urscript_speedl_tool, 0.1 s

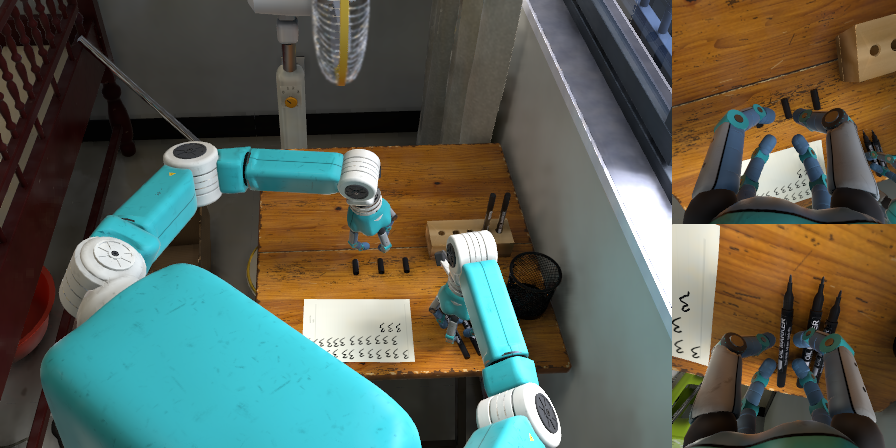R 225 1088 754, 0 100 -1, 91 0 -41, 30, tips 0 -21 123, 22 0 123, 0 22 123, -22 0 123. L 76 1017 916, 17 97 19, 82 -25 52, 30, tips 0 22 123, 21 0 123, 0 -21 123, -22 0 123. Base. Camera 1773, 0 73 68, 100 0 0

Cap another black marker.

speedl(in_tool([0.019, 0.024, 0.007, 0.00, 0.00, 0.00]), a=5) # right
rq_move(195) # right
set_thumb([0.000, 0.000, 0.000]) # right
set_index([0.000, 0.000, 0.000]) # right
set_middle([0.000, 0.000, 0.000]) # right
set_ring([0.000, 0.000, 0.000]) # right
speedl(in_tool([0.046, -0.088, 0.014, 0.69, -0.12, -0.65]), a=5) # left
rq_move(195) # left
set_thumb([0.000, 0.000, 0.000]) # left
set_index([0.000, 0.000, 0.000]) # left
set_middle([0.000, 0.000, 0.000]) # left
set_ring([0.000, 0.000, 0.000]) # left
set_base([0.000, 0.000, 0.00])
